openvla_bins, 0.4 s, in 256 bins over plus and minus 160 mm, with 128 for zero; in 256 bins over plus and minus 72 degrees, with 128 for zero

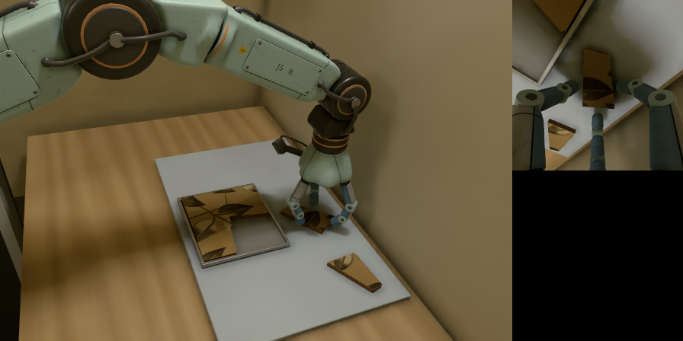R 114 77 827, -6 81 59, 85 -27 45, 58, tips 0 -37 147, 32 19 147, -32 18 147. Base. Camera 580, 6 -81 -59

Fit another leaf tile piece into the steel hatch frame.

128 135 133 128 128 128 105 128 128 128 128 128 128 128 128 128 128 128 128
